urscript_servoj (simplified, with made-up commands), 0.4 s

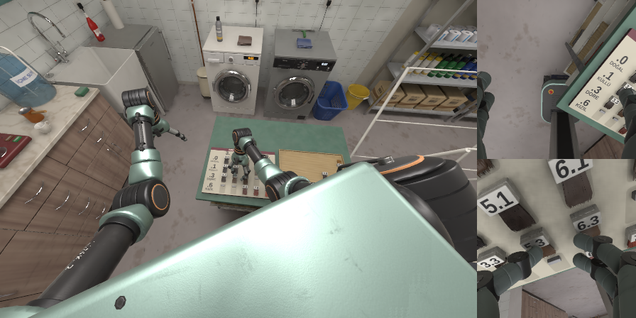R joints 20 -2 61 13 -102 142, 429 -168 50, -36 23 -90, -75 -65 14, 31, tips 0 -23 144, 12 25 147, -12 25 146. L joints 44 -17 60 -13 -105 99, 613 93 252, 0 0 -100, 0 -100 0, 126, tips 0 75 145, 12 -74 147, -12 -74 147. Torso joints 945. Base. Head -24 60. Camera 114 -27 830, 45 -20 -87, -41 -91 0
right: servoj([0.3458, -0.0280, 1.0591, 0.2207, -1.7781, 2.4806])
right: rq_move(193)
right: set_thumb([0.000, -0.023, 0.144])
right: set_index([0.012, 0.025, 0.147])
right: set_middle([-0.012, 0.025, 0.146])
left: servoj([0.7639, -0.2938, 1.0527, -0.2187, -1.8326, 1.7207])
left: rq_move(0)
left: set_thumb([0.000, 0.075, 0.145])
left: set_index([0.012, -0.074, 0.147])
left: set_middle([-0.012, -0.074, 0.147])
set_torso([0.945])
set_base([0.000, 0.000, 0.0000])
set_head([-0.4195, 1.0477])

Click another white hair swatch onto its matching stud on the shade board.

right: servoj([0.3704, -0.0300, 0.9811, 0.2077, -1.7368, 2.4773])
right: rq_move(180)
right: set_thumb([0.000, -0.030, 0.147])
right: set_middle([-0.012, 0.025, 0.147])
left: servoj([0.7783, -0.2915, 1.0267, -0.2136, -1.8237, 1.7260])
set_torso([0.944])
set_base([0.000, 0.000, -0.0002])
